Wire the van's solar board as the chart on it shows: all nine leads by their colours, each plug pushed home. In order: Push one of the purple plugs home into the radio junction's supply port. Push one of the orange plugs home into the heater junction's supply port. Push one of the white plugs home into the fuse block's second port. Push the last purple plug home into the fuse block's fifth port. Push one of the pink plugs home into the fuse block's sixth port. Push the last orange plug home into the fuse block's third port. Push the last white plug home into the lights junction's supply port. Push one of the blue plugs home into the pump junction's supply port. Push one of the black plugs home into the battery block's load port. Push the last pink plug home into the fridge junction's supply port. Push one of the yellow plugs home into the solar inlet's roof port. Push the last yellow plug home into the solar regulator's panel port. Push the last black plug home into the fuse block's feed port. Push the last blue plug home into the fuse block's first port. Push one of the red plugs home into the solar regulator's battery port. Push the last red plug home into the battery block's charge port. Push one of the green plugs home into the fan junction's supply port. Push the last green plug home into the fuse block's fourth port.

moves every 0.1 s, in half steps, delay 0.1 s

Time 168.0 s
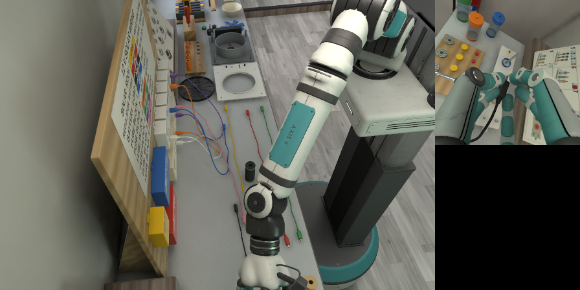C550 R516684286494562422407524527022t500481647i518494647m511516647r489516647l481493647e567577395

Rl511519491
R502496502
Rr498478490l511520490
hold
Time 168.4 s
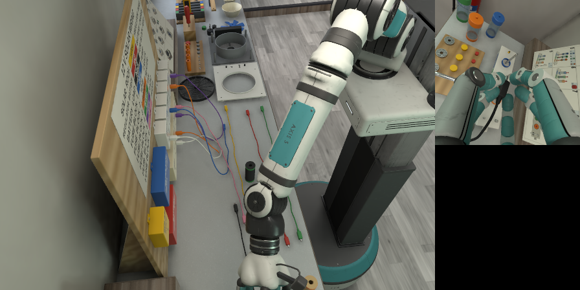C550 R516684286494562422407524527022t500481647i518494647m511516647r489516647l481493647e567577395

R502496504
R496490522500508500500
R488482543500518500500l511520490
R484494567500526500500
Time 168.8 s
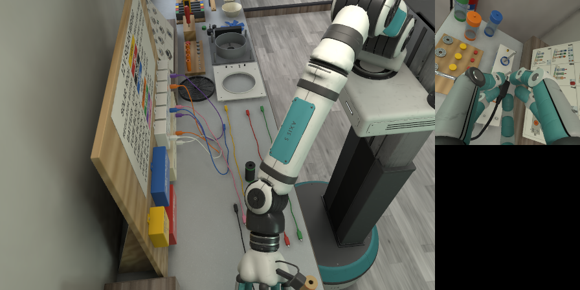C550 R515683289490562422408524531022t500481647i518494647m511516647r489516647l481493647e567575396

R481516585500530500500
R481534589500530500500
R479542587500530500500r498477490
R479546587500530500500l512521489
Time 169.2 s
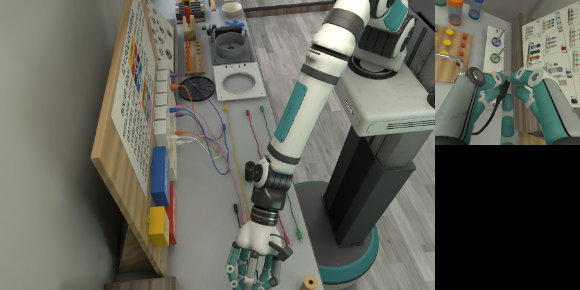C550 R510687307474561426417525550022t500481647i518494647m511516647r489516647l481493647e568569401

R481546587500530502500
R481546587500532502500
R479546585500532500500
R477546584500532500500
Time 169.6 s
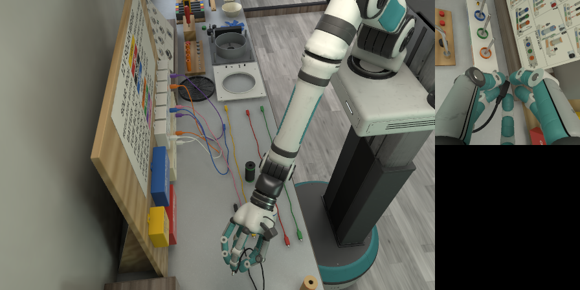C550 R504698326457561434431525568022t500481647i518494647m511516647r489516647l481493647e565570403

R477546584500532500500
R479546583502532500500
R477544582502532500500
R477546584500532502500r497477489l512521488
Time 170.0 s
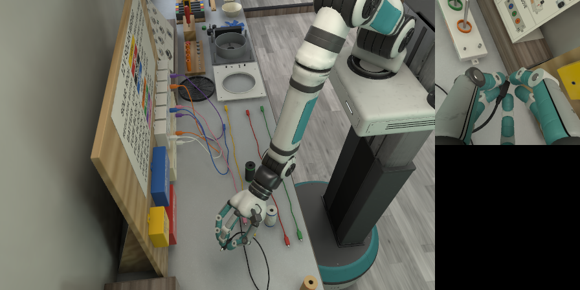C550 R498709344443562446449525583022t500481647i518494647m511516647r489516647l481493647e561574403

R475546584500532502500r497476489
R475546582500532500500
R473544580500530500500l512522488
R471546582500530500500
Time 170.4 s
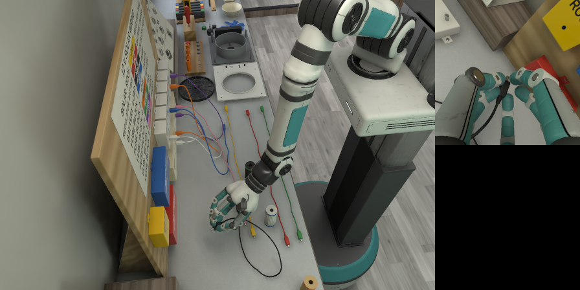C550 R492720363431562461470525592022t500481647i518494647m511516647r489516646l482493647e554581403

R469546582500530500500
R465546577502530502500
R460544573502530502500
R456542565500528500500
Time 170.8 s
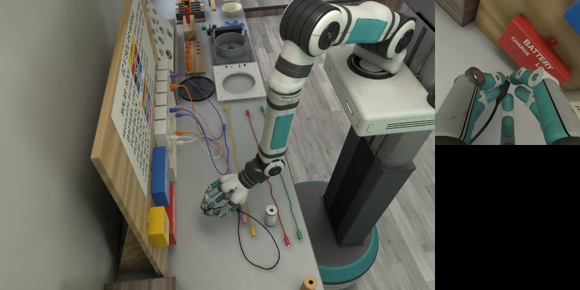C550 R484731381424561478492524597022t500481647i518494647m511516647r489516646l482493647e547591405

R451538554500526500500
R453530538500520500500
R460522523500514500500l512523488
R477510512r497475489
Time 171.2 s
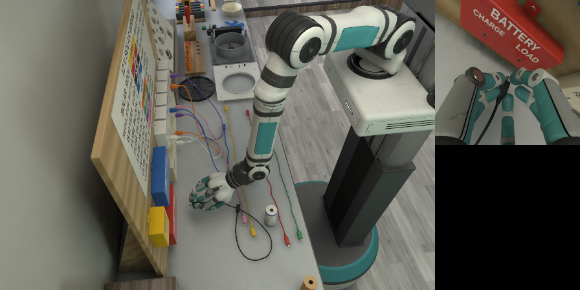C550 R473739391422562491509525597022t500481647i518494647m511516647r489516646l482493647e540600408

hold
hold
R502498500r496475489l513523488
hold
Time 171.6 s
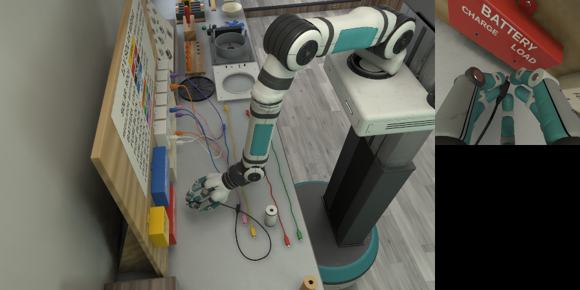C550 R471740392422562493510524596022t500481647i518494647m511516647r489516647l482493647e539602409

R496498502500504500500
R486498501500508500500
R478500498500508500500
R476500500
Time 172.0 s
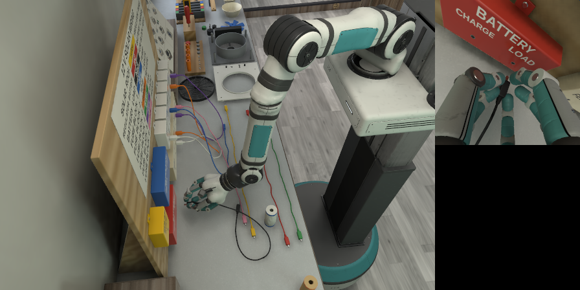C550 R468740392421562496514524596022t500481647i518494647m511516647r489516647l481493647e539603408

R476498500l513524487
R482498500
R486498501
R492498501r496474489
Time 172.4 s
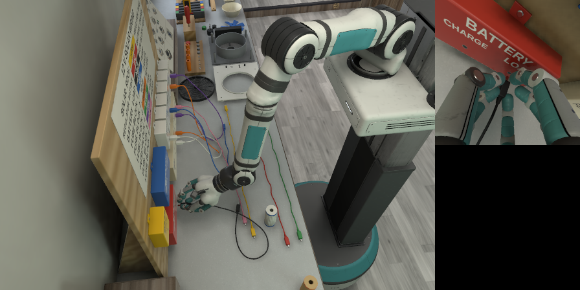C550 R463741391421562497515524596022t500481647i518494647m511516647r489516647l481494647e538604409

R492496501
R494496501
R496496502500500502500r497474488
R494496501499500506500l514524486
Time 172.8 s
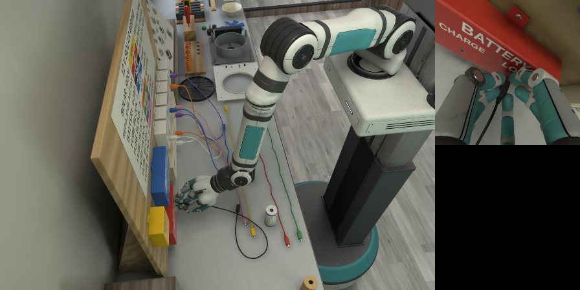C550 R461740391421562497515524596022t500481647i518494647m511516647r489516647l481494647e538605410

R494496499499498512500
R496496500498496520500
R496496502498496526500
R496498502497496530500
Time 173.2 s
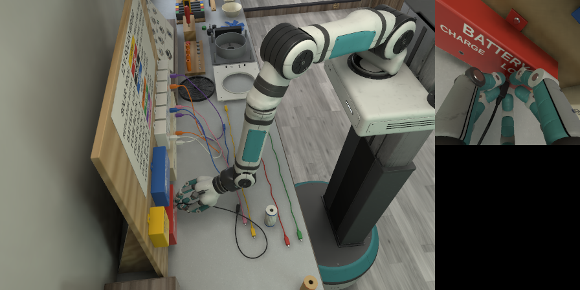C550 R461740391416553495511526596022t500481647i518494647m511516647r489516647l481494647e538608409

R496496500498496528500r497473487
hold
hold
R492492499498498504500l515524486
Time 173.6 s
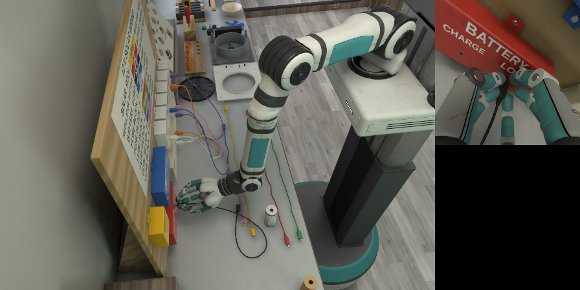C550 R461740391410542493505527596023t500481647i518494647m511516647r488516647l481494647e537614408

Rl516524485
R494494499t500502500i497501500m499498500r499488496l507511495
Rt500502500i497501499m499498499r501494498l505504498
R498496498t500502499i497501498m498497498r502493497l506504497
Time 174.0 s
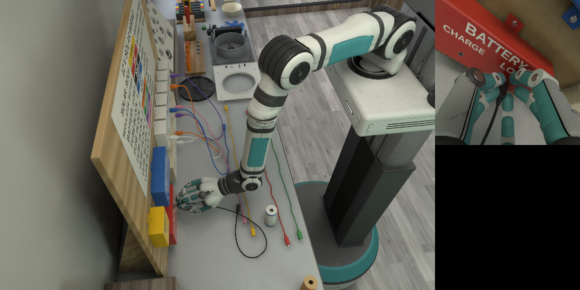C550 R461740391409542492505528596022t500482647i517494647m511515647r489517647l481494647e537614408

Rt500498499i501500499m501501499r500496498l502502498
R504498502500500502500t500493500i508498500m504506500r496502499l496500499
R510500503t500490501i511497501m506508501r494505500l492499500
R518504503500500504500i509497501m505507501r494505500l493499500
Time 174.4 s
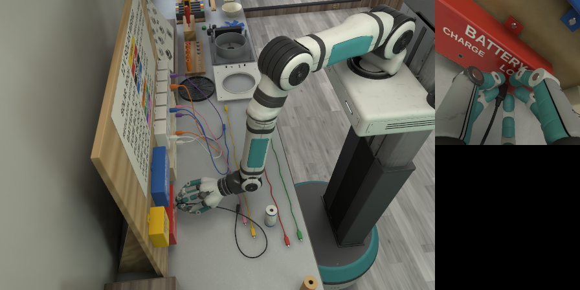C550 R461740391409541492504528596026t500479646i519494646m512516646r488519646l480492646e537615408

R526508504500500506500r495504500l494500500
R526512504500500506500t500504500i497501500m499498500r501498500l502501500
R522512506499500508500t500508500i493502500m496494500r505493500l508503500
R516512505499500508500t500511500i490503500m494491500r507491500l511503500
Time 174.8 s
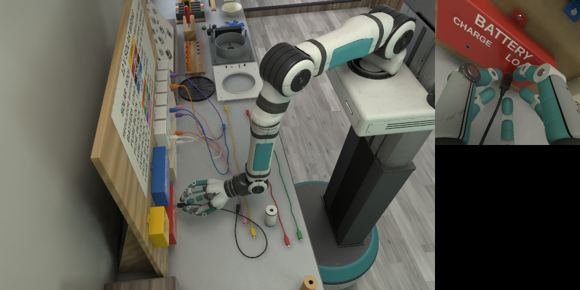C550 R466742392407537492503529596035t500475647i524492646m515520646r484521646l475492647e538618406

R510510503t500511500i489503500m493491500r507491500l511503500
R504508502500500502500t500506500i495502500m497496500r503496500l505501500
R500504502t500504500i495502500m497496500r503495500l505502500
R500500502t500503498i496501498m497496498r503496498l504502498
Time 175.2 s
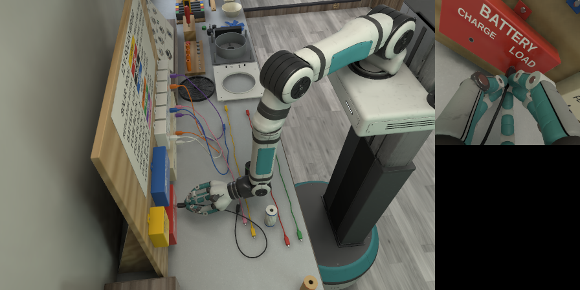C550 R467745392406534492502529596013t500487647i514495647m509512647r491513647l485495647e538622405

R500496502t500501500i499500500m499499500r501499500l501500500
R496494500i499500500m499499500r501499500l501500500
R490494499l501500500
R486494501
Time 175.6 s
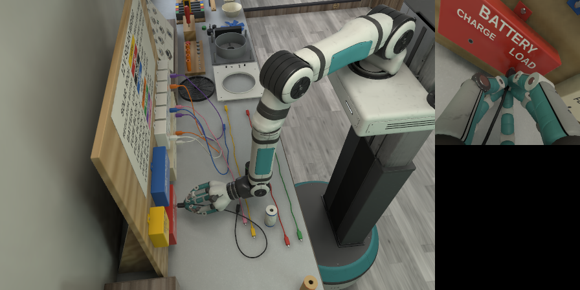C550 R466744392406534492502529596010t500488647i513496647m508511647r492511647l487496647e538622405

R482494500
R478496500
R478498500t500501499r502498499
R478494498m500496499l502500500
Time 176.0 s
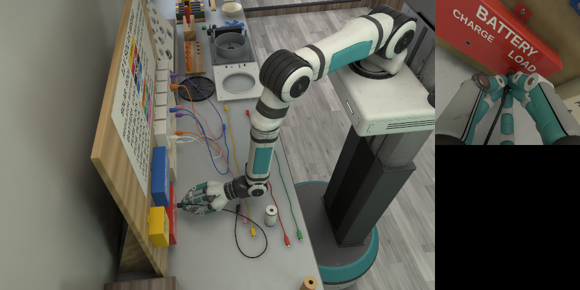C550 R464745392407535492502528596011t500487648i512496647m507512647r491511647l487496647e537623406

hold
Ri497501500m500497499r502499499l503501500
R486492499i495502500l501500500
R492492499t500498500i502499500m502500499r500501500l499499500
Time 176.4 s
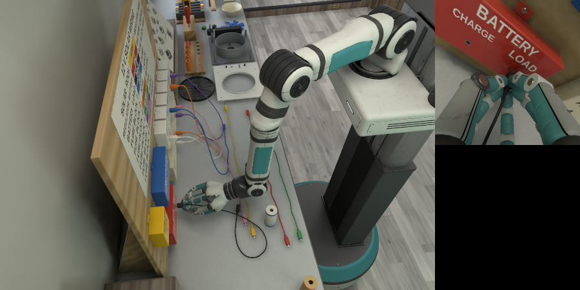C550 R464745392407535492503528596012t500487647i512496647m507512648r491511647l487496647e537623406

R494494501t500494499i507498498m504502498r498504499l495498499
R498496502t500490499i512496498m507506498r495508499l491496499
R500496502t500489499i513496499m509509498r493512499l486494499
R506492502t500489501i512496501m507510501r491514500l483493500
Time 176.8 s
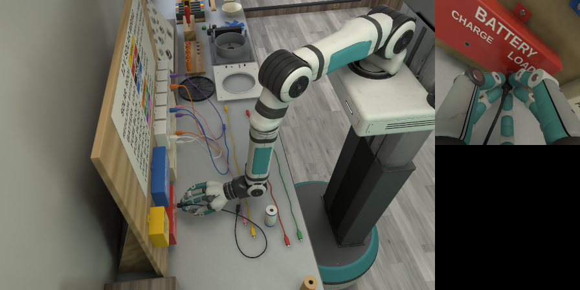C550 R464745391406534492502529596023t500479646i518494646m511515645r488515646l482494646e537622406

R514484503500500496500t500492501i509497501m506508502r494509501l489496501
R518472501501500492500m503505501r497504501l495499501
R522458504501500492500l500501501
R522456504499500492500
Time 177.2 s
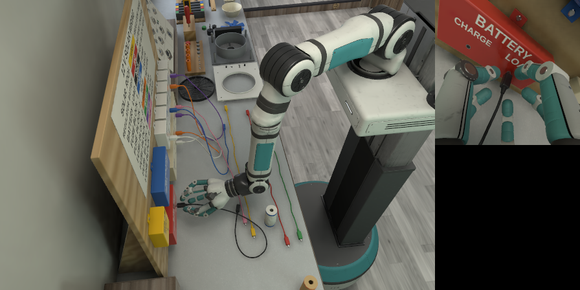C550 R467740392408538492503528596045t500470647i529491647m518524647r482525646l469490646e538618406

R514474503
hold
R502498502
hold
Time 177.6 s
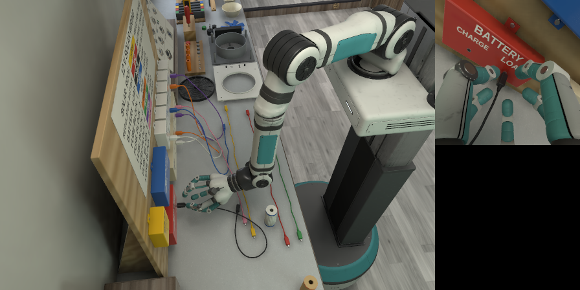C550 R469736392409540492504529596046t500469647i529491647m518525646r482525647l470491647e539610406

R500502502t500504499i498501500m499499500r501498500l502500500
R496516502500500504500i496501500m497497500r503496500l505501500
R492528501499500506500t500504500i496501500
R492534501499500506500t500501500i499500500m499500500r501499500l501500500
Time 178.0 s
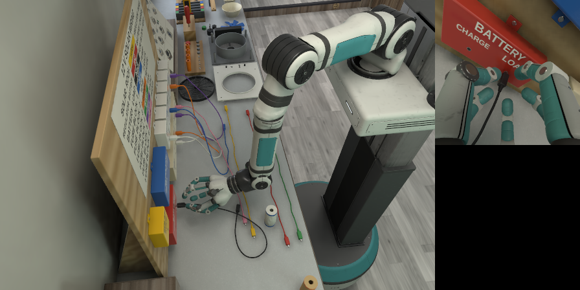C550 R468739392408539492504529596040t500473646i527491647m517523646r483523647l473491647e539612406

R494530501499500506500t500504499i494502498m497496498r503495498l505502498
R500520502499500506500t500502500i498501500m499499500r501498500l502501500
R504510502499500506500t500505500i495502500m498496500r503496500l505502500
R504504502t500507501i494502501m497495501r504495501l506502501
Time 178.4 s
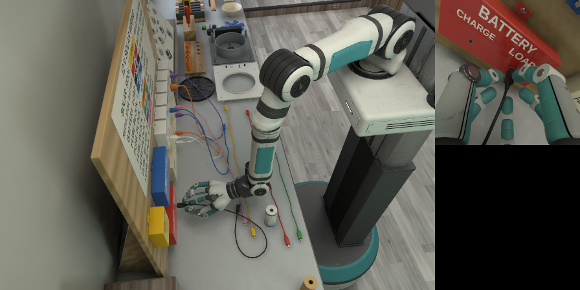C550 R467745392407535492503529596034t500476646i523492646m515521646r485520646l476492646e538621405

R502502502t500510500i491503500m495492500r506492500l509503500
Rt500506500i490503500m493491500r506491500l510503500
R500496502t500505500i495502500m497496500r503495500l505502500
R498492502t500503500i495501500m497496500r503496500l505502500
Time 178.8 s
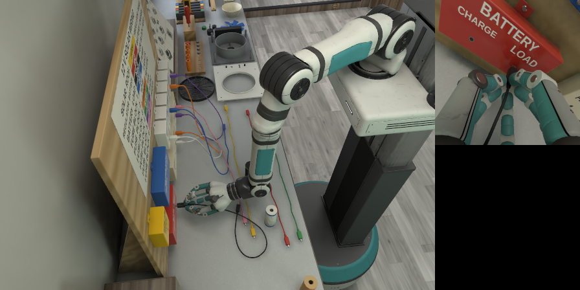C550 R467745392406534492502529596015t500485647i515495647m510513647r491512647l485495647e538623405

R498492502t500502499i497501498m499498499r502497498l503501498
R494492501t500501500i499500500m500499500r501499500l501500500
R488494501t500501500i499500500m499498500l501500500
R482496500t500503499i496501498m498497498r503496498l505501498
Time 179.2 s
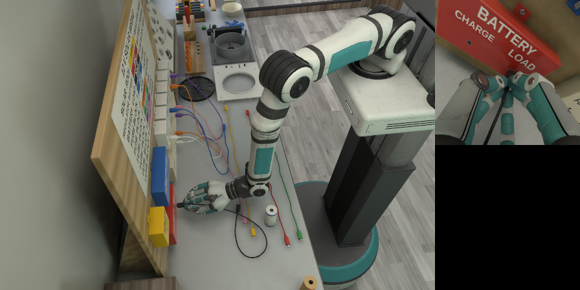C550 R465744392406534492502529596010t500487646i512496646m508511646r492510647l487496646e538622405

R480496500t500506496i490503494m495493495r506492494l510503494
R476494498t500507496i490503494m495491494r507491493l510503494
R474494498m495492495r507492494
Rt500507496i489503494m494491494r508491494l511503494
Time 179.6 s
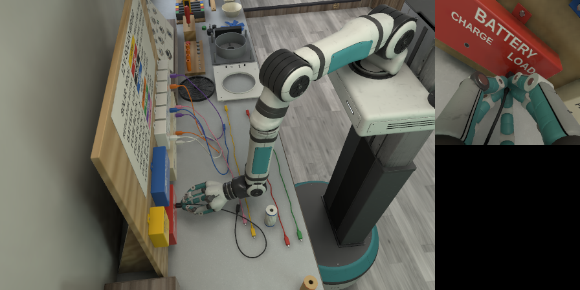C550 R463744391407535492502529596009t500488646i511496646m507511645r492509646l489497645e537623406

R484496501t500508496m494490494
R492496501r508490494
R498496500t500507496i490503494m495491495r507491494l510503494
R500498500t500499498i498501497m500498497r502499497l502500497
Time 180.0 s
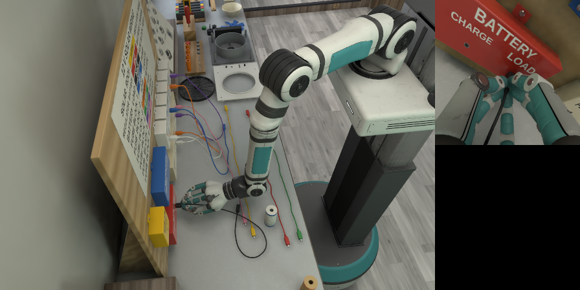C550 R464744391407535492502529596008t500488646i511496646m507511645r493509646l489496646e537622406

R502498502t500488500i511496500m507508500r494510500l489496500
R504498502t500482501i518494501m511514501r490516501l482494501
R510494503500500500500t500483502i518494502m511515502r489516502l481494502
R516484503500500496500t500491500i512496501m507509501r493510501l488497501
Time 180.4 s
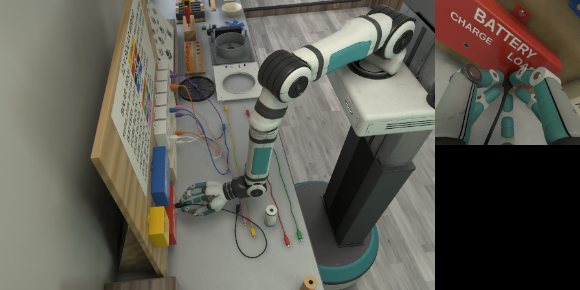C550 R464744391406534492502529596032t500474646i522493646m514519646r487519646l478492646e537623406

R518472503501500492500t500497500i505499500m503504501l495499501
R522458504501500492500r499501500
R522456504501500492500
R512474503
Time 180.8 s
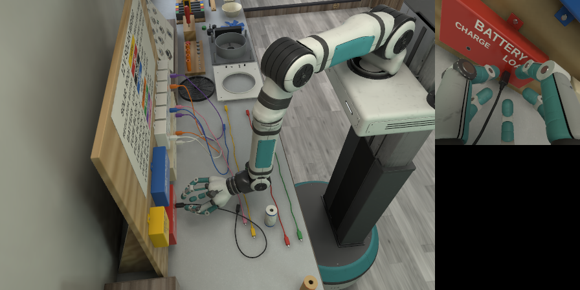C550 R468738392408539492504528596047t500468647i530491646m519526647r482525646l470490647e538614406

R504490502
hold
hold
hold
R520480502500512498500
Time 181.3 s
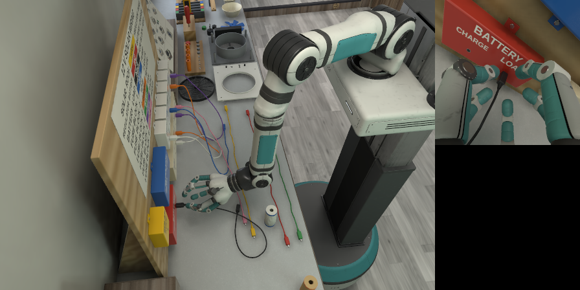C550 R469736392409540492504528596047t500468647i530491646m519526647r482525646l470490647e539610406

R540464501500522496500
R548462500500528496500
R544468500500534496500
R538476497498536496500
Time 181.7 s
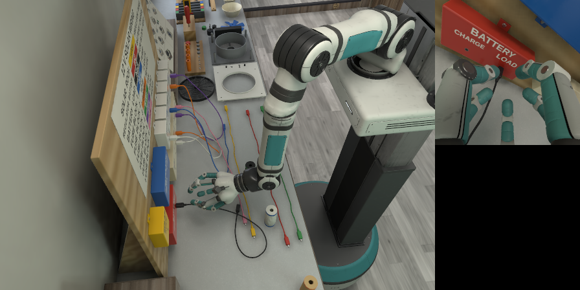C550 R476730392410543505518528594047t500468647i530491646m519526647r482525646l470490647e545603400

R535482495498536496500
R531488495498534496500
R529492492498534496500
R527494492499536494500
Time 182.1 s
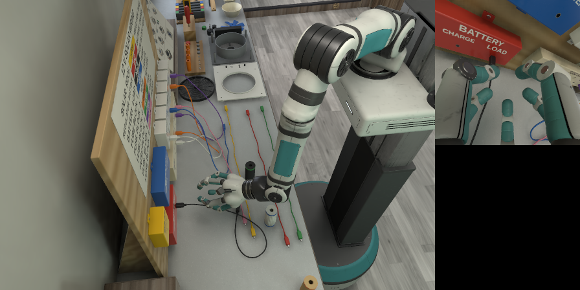C550 R483727392415546527543528586047t500468647i530491646m519526647r482525646l470490647e553599393

R527494492499536494500
R525494492498534496500
R525496492496534496500
R523496492496534496500
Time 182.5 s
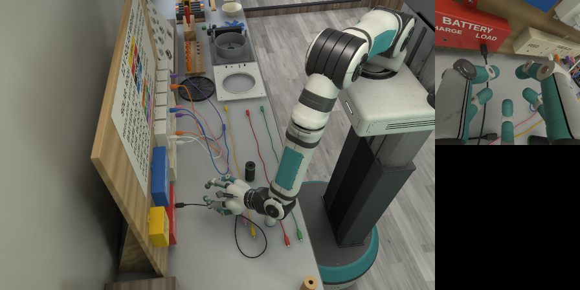C550 R489726390427549548565527571047t500468647i530491646m519526647r482525646l470490647e558600388

R523496492496534496500
R523498492496534496500
R523498492496534496500
R521498494494534498500
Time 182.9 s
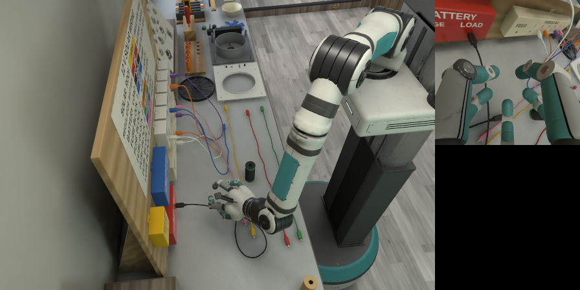C550 R494726388443553563582526551047t500468647i530491646m519526647r482525646l470490647e559602386

R519500494494534498500
R518502496496534498500
R516506497496534498500
R516514501494534498500
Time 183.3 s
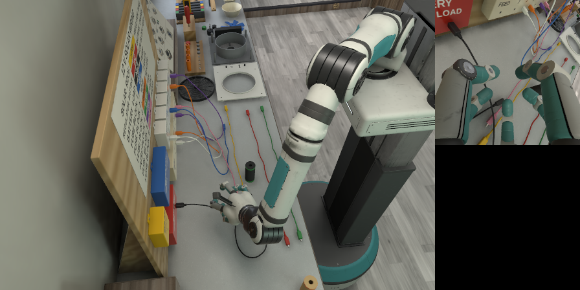C550 R499726386463556574593526527047t500468647i530491646m519526647r482525646l470490647e558606385

R514520503494534498500
R511530507496532498500
R507536511496528500500
R505538510496522500500
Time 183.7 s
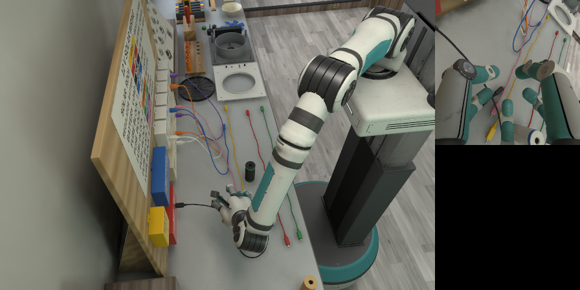C550 R503732387484560579597525502047t500468647i530491646m519526647r482525646l470490647e555615387

R503532510496518500500
R503518508498510500500
R502504504
hold
